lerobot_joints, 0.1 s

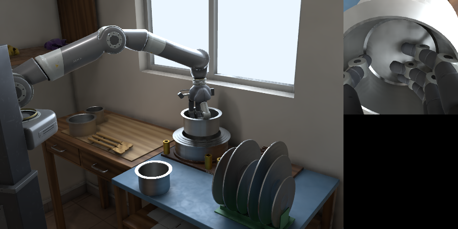R joints 49 64 -6 50 -23 79 -102, 501 -589 150, -8 -4 -100, 88 46 -9, 36, tips 0 -68 177, 30 9 174, 0 -9 162, -30 5 173. Torso joints 790. Base. Camera -953 -818 721, 91 23 -34, 23 -97 -4
{"j1.pos": 48.8, "j2.pos": 64.1, "j3.pos": -5.7, "j4.pos": 50.0, "j5.pos": -22.7, "j6.pos": 79.2, "j7.pos": -101.5, "grip.pos": 24, "thumb_x.pos": 0.0, "thumb_y.pos": -68.4, "thumb_z.pos": 177.3, "index_x.pos": 30.3, "index_y.pos": 9.0, "index_z.pos": 174.0, "middle_x.pos": 0.0, "middle_y.pos": -9.0, "middle_z.pos": 161.9, "ring_x.pos": -30.3, "ring_y.pos": 4.8, "ring_z.pos": 172.5, "t1.pos": 790.0, "forward.pos": 0.0, "left.pos": 0.0, "turn_left.pos": 0.0}

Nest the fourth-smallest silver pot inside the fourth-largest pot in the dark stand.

{"j1.pos": 48.8, "j2.pos": 64.4, "j3.pos": -5.6, "j4.pos": 50.0, "j5.pos": -22.6, "j6.pos": 78.7, "j7.pos": -101.3, "grip.pos": 39, "thumb_x.pos": 0.0, "thumb_y.pos": -92.1, "thumb_z.pos": 170.2, "index_x.pos": 30.3, "index_y.pos": 19.2, "index_z.pos": 176.1, "middle_x.pos": 0.0, "middle_y.pos": -8.6, "middle_z.pos": 162.6, "ring_x.pos": -30.3, "ring_y.pos": 15.8, "ring_z.pos": 175.2, "t1.pos": 790.0, "forward.pos": 0.1, "left.pos": 0.0, "turn_left.pos": 0.0}
